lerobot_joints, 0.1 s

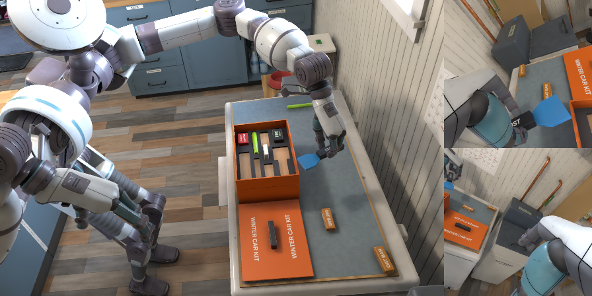R joints 16 76 62 129 91 -107 27, 426 -503 418, 0 -1 -100, 100 0 0, 119, tips 21 -14 152, 30 130 154, 6 130 155. L joints 121 28 -95 81 93 -53 1, 858 -18 180, -1 3 -100, -62 78 3, 9, tips 21 -38 153, 23 -79 154, 9 -56 78. Torso joints 439. Base. Camera 801 -865 1018, -22 69 -69, 97 19 -13
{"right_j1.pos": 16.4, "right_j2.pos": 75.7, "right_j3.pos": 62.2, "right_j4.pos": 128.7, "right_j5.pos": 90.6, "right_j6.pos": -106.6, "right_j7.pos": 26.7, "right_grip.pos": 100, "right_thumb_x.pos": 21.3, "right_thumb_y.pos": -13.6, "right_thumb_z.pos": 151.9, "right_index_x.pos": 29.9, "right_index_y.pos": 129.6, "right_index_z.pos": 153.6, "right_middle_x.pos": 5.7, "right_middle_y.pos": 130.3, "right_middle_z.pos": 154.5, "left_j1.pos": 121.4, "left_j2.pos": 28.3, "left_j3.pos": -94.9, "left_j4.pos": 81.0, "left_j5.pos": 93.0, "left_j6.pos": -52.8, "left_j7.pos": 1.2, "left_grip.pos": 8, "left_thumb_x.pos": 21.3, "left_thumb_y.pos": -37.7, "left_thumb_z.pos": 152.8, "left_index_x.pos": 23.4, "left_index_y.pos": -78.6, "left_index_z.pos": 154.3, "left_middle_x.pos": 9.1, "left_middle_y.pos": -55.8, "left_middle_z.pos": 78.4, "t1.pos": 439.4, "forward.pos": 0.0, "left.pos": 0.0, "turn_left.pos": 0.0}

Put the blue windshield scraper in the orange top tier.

{"right_j1.pos": 16.4, "right_j2.pos": 75.7, "right_j3.pos": 62.3, "right_j4.pos": 128.7, "right_j5.pos": 90.6, "right_j6.pos": -106.6, "right_j7.pos": 26.7, "right_grip.pos": 100, "right_thumb_x.pos": 21.2, "right_thumb_y.pos": -13.5, "right_thumb_z.pos": 151.9, "right_index_x.pos": 30.0, "right_index_y.pos": 129.5, "right_index_z.pos": 153.6, "right_middle_x.pos": 5.7, "right_middle_y.pos": 130.2, "right_middle_z.pos": 154.5, "left_j1.pos": 119.8, "left_j2.pos": 28.1, "left_j3.pos": -91.9, "left_j4.pos": 79.5, "left_j5.pos": 98.7, "left_j6.pos": -56.1, "left_j7.pos": -11.7, "left_grip.pos": 0, "left_thumb_x.pos": 22.5, "left_thumb_y.pos": -50.5, "left_thumb_z.pos": 149.2, "left_index_x.pos": 25.3, "left_index_y.pos": -66.0, "left_index_z.pos": 150.5, "left_middle_x.pos": 9.1, "left_middle_y.pos": -55.2, "left_middle_z.pos": 78.8, "t1.pos": 439.0, "forward.pos": -0.1, "left.pos": 0.0, "turn_left.pos": 0.0}
